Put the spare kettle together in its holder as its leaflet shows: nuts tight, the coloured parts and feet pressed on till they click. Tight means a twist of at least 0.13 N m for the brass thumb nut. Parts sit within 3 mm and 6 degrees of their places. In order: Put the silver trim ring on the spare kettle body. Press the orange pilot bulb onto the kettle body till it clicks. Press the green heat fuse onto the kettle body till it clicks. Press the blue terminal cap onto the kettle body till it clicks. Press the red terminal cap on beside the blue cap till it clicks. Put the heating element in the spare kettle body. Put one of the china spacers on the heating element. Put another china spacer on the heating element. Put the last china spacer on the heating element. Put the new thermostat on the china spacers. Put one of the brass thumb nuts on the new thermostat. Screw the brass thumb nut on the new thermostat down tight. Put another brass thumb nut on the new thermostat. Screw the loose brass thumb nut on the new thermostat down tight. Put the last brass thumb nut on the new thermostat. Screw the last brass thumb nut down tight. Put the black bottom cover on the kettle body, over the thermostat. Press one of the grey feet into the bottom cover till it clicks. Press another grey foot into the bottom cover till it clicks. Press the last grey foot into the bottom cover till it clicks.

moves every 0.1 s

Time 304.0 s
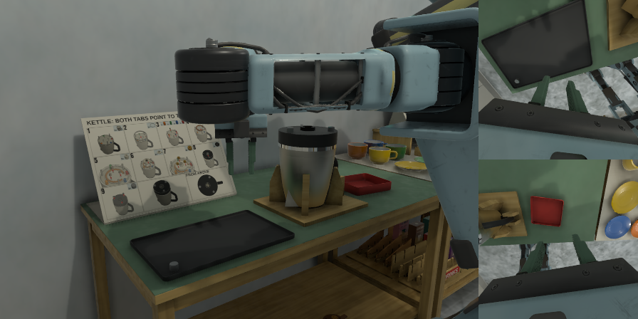C513 R616526564499600500571500571054e689497570 L499558456500600500600500503034e491506378

L465525468500506501500
L464524469500506501500
L464524469500507500500
L464524468500507500500
L465524469500506501500
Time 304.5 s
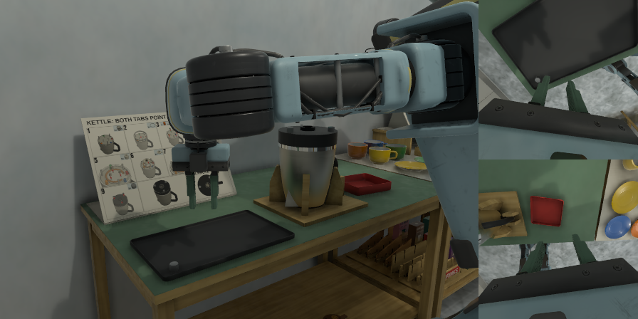C513 R616526563500600500571500571054e689497570 L479571439501600500600499490034e497509364

L467525471500506501500
L471525475500505501500
L482522484500503501500
L492519493
L498511498
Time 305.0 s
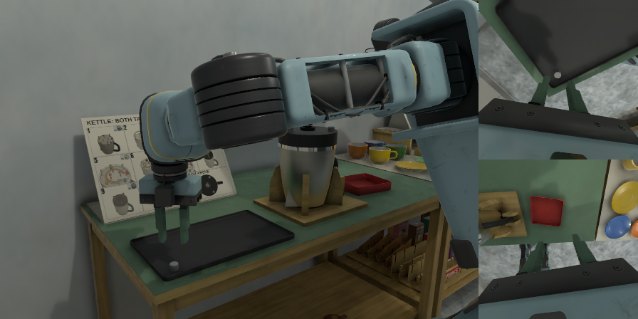C513 R616526563500600500571500571054e689497570 L467584429500600500599500483034e499511360

hold
L500500500
L500500500500501500500
hold
L500500500500500500500
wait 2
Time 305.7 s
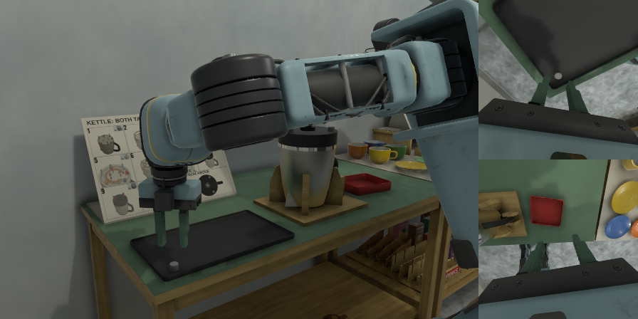C513 R616526563500600500571500571054e689497570 L467585429500600500598500482034e499511360

L500503500500497500500
L500506501500493500500
L500510501500490500500
L500513500500489500500
L500516499500492500500
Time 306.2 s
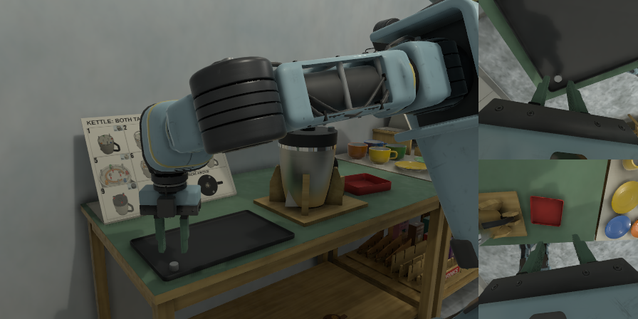C513 R616526564500600500571500571054e689497570 L467589429500600500600500496034e499512361

L500517500500495500500
L500516500
L500514500e497502505
L500508499e498499503
L500502500
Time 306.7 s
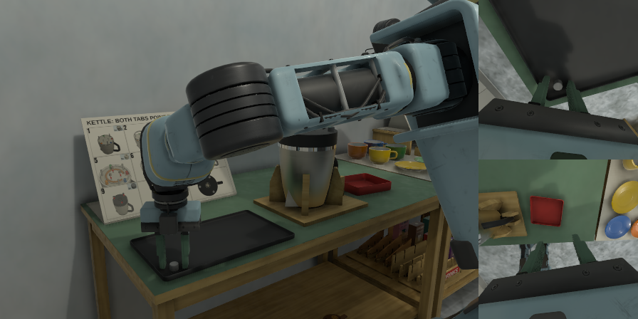C513 R616527563500600500571500571054e689498570 L467597429500600500600500500034e498513363

hold
L500500500500500500478
L500500500
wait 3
L500500500500500500493
hold
hold
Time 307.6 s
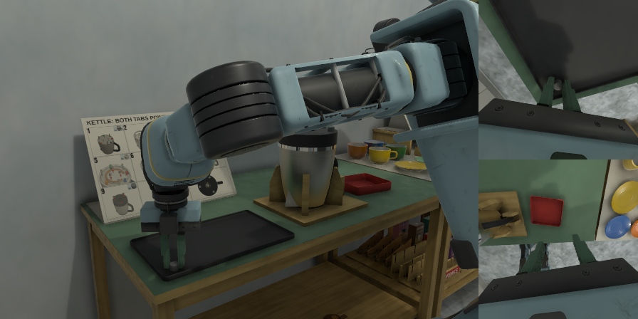C513 R616526563500600500571500571054e689497570 L467597429500600500600500500017e498513363

L500490501
L501479503
L507469510500497500500
L515465520500493500500
L521466530500491500500
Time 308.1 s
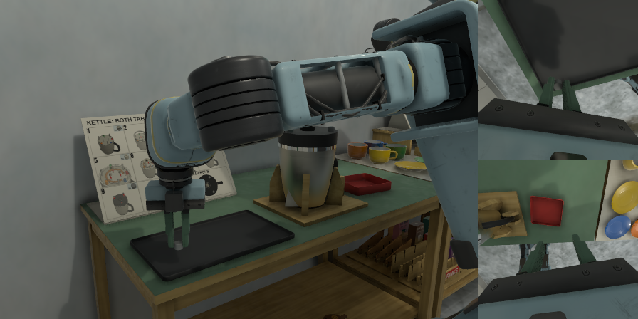C513 R616526563500600500571500571054e689497570 L470584433499600501600501505017e498511362

L525472535499489499500
L526474537499488499500
L526474537500488500500e488494526
L526473537501488500500e489493526
L526473537500488499500
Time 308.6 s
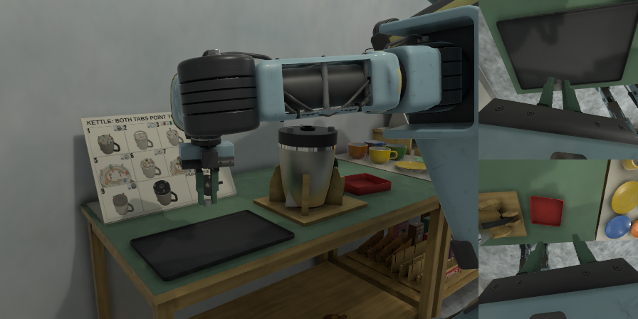C513 R616526563500600500571500571054e689498570 L484569452499600500596501527017e492509374

L527474537500488499500
L527474537500488500500
L526474537500488500500
L526473537500488500500e493489539
L526474537500488500500e496487542
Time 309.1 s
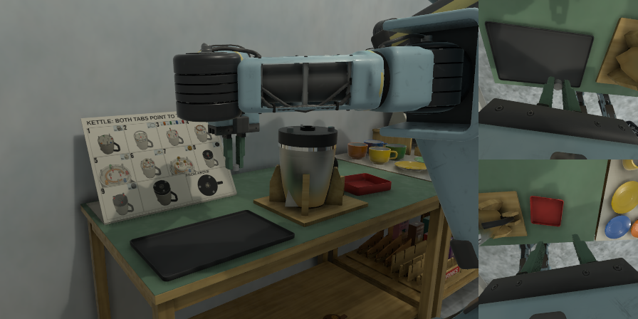C513 R616526563500600500571500571054e688498570 L499555471499600500588500548017e488506394

L527473537500488500500e498488542
L526473537500488499500e501486543
L526475536500488499500
L526472537501488500500
L527475537500488500500
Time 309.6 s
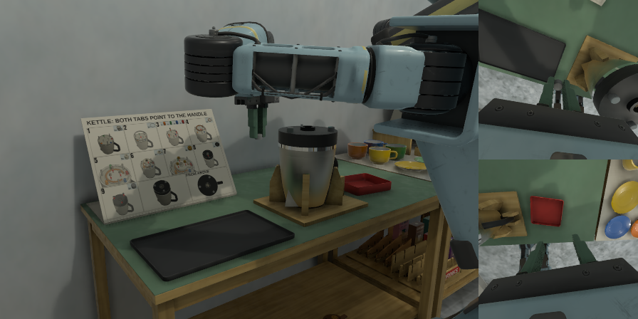C513 R616526563500600500571500571054e688498570 L513540491500600500575500566017e489499418

L527478538500488500500
L529484540500487500500e516486545
L530490541500486500500e519489545
L530494542501486500500e521491542
L530497542501486500500
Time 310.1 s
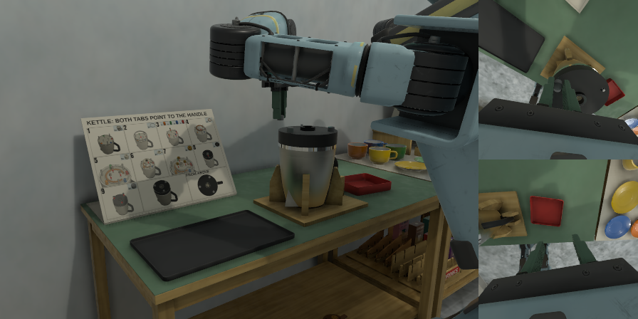C513 R616526564500600500571500571054e688498570 L530532512500600500556500583017e498492442

L530497542501487501500
L529497541501487501500
L526498537501488500500
L518504526500491500500
L510509514500495500500
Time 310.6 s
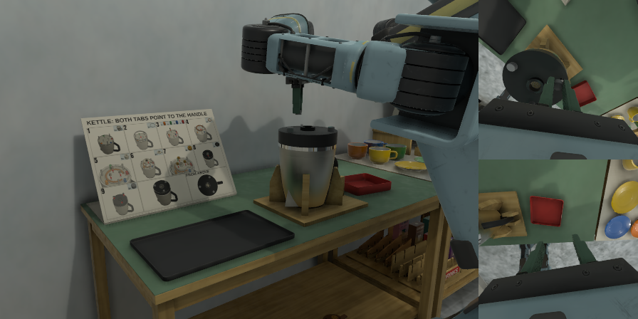C513 R616526564500600500571500571054e689498570 L544531531500600500537500593017e513491462

L504507506
L500502501501500500500
hold
hold
hold
hold
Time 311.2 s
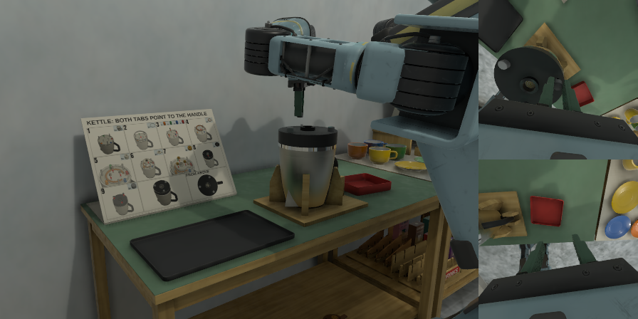C513 R616526563500600500571500571054e689498570 L545534533500600500535500594017e514492463

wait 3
L501501500
L502502500
L502504500e500497499
L502504500e500497499
L502503499e500501501
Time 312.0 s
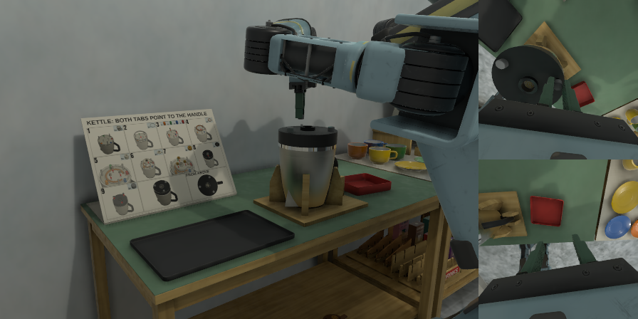C513 R616526563500600500571500571054e689498570 L546535533500600500535500594017e514491462

L502503499
L501504500
L501505500
L500506500
L500506500
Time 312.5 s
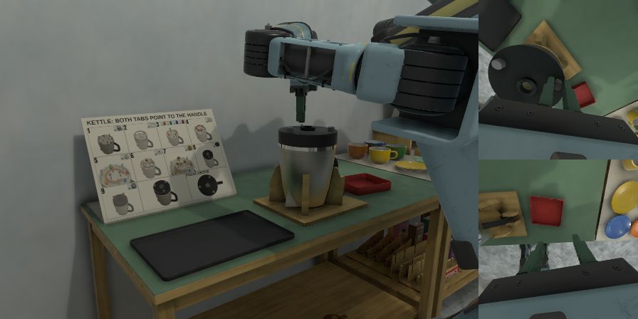C513 R616526563500600500571500571054e689498570 L547538533500600500535500594017e514493463

L500506500
L500506500
L500506500
L500506500
L500506500
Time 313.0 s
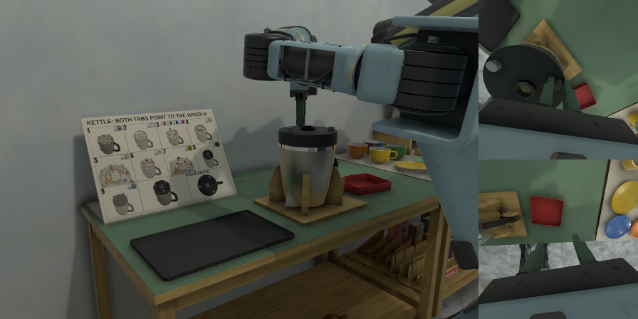C513 R616526563500600500571500571054e688498570 L547540533500600500535500594017e514495463

L500506500
L500500500
hold
hold
hold
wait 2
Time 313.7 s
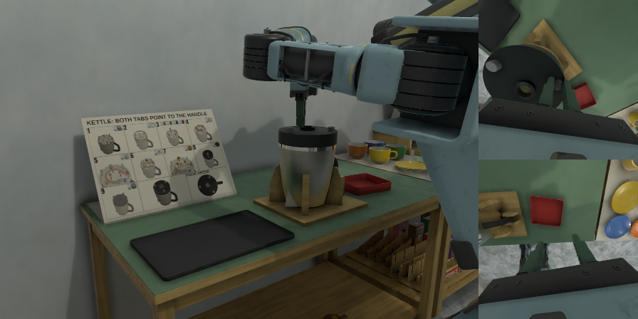C513 R616526563500600500571500571054e688498570 L547540533500600500535500594017e513495463

L500500500500500500515
L500500500500500500509
hold
hold
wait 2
L499490499
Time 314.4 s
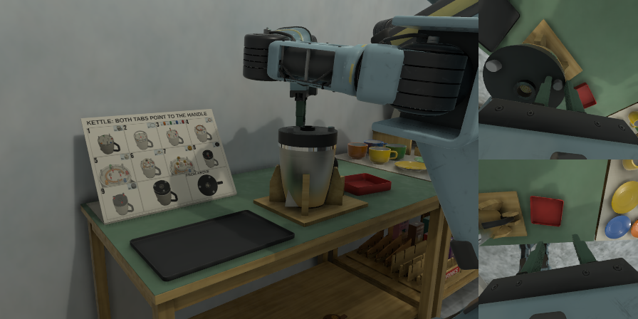C513 R616526563500600500571500571054e688498570 L547540533500600500535500594026e513495463

L497479496500501500500
L490475482500506500500
L482479467499511500500
L476484458499514500500
L475487455500515499534e471497459
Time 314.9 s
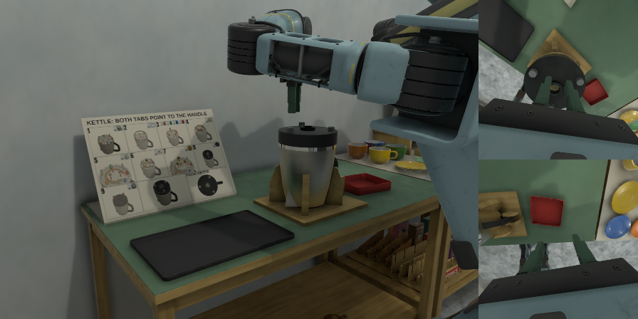C513 R616526563500600500571500571054e689498570 L538529518499600500550500587026e505491452

L475488453500516499500e473496456
L475488453500516500500e477490454
L474489453499516500500e481488450
L474488453499515499500e484494453
L475488455499515499500e486500453
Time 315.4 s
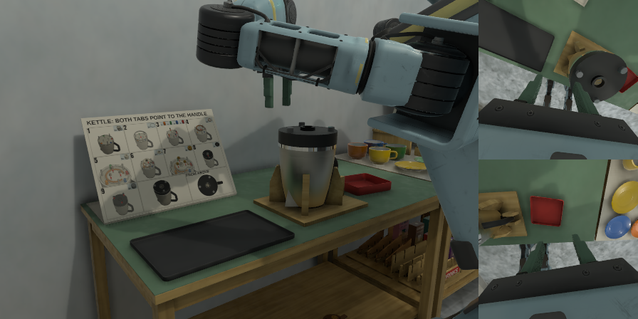C513 R616526563500600500571500571054e689498570 L524523493500600500573500569060e493487427

L477490458500514500500e491496455
L482492467500511500500e495493462
L488495478499507500500e498495476
L494497490499504500500
hold
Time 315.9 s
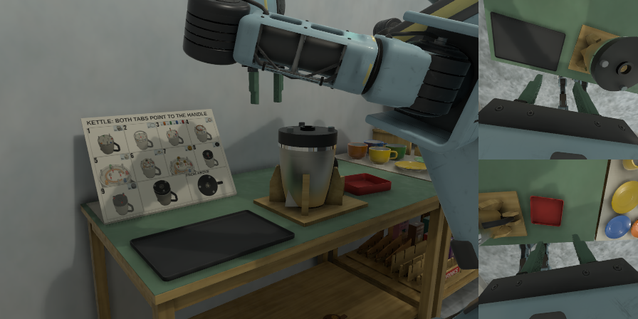C513 R616526563500600500571500571054e689498570 L517520480500600500582500557060e490485410

L500500500
hold
hold
hold
hold
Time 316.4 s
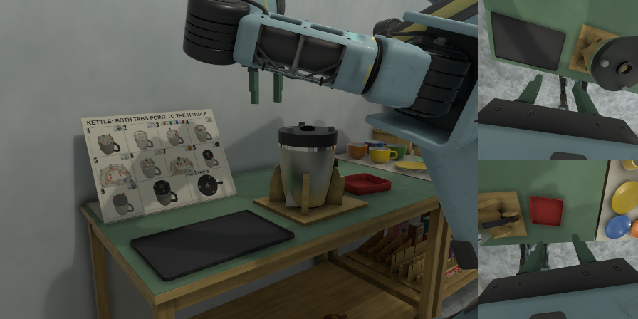C513 R616526563500600500571500571054e689498570 L517520480500600500582501557060e490485410

hold
hold
hold
hold
hold
